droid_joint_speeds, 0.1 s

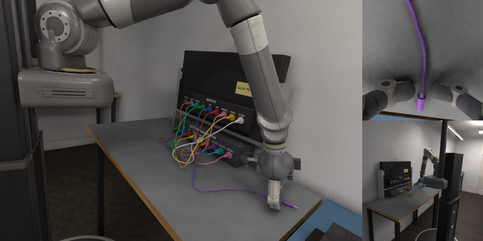R joints 26 59 -3 92 10 15 -77, 636 -305 7, 25 -13 -96, 81 56 14, 17, tips 0 -22 157, 30 125 157, 0 19 160, -30 123 159. Torso joints 850. Base. Camera 93 -637 391, 43 85 -28, 90 -42 11

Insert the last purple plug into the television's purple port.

[0.00, 0.00, 0.00, 0.00, 0.00, 0.00, 0.00, 0.90, 0.000, 0.030, 0.003, 0.000, 0.000, 0.000, 0.000, -0.025, 0.000, 0.000, 0.000, 0.000, 0.000, 0.000, 0.000, 0.00]
